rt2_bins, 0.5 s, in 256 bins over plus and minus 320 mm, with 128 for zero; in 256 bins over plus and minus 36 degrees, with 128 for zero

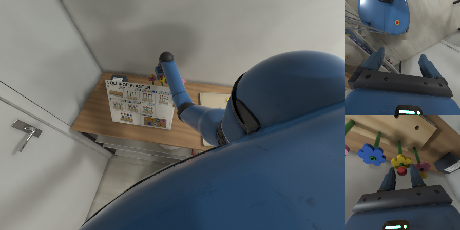R 698 -378 188, 42 -6 -90, 15 99 1, 40. L 138 215 113, 0 0 -100, 0 100 0, 94. Base. Camera 85 -39 864, 41 -29 -87, -58 -82 0

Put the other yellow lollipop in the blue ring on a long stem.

0 128 128 138 128 128 128 147 128 128 128 128 128 128 0 128 128 128
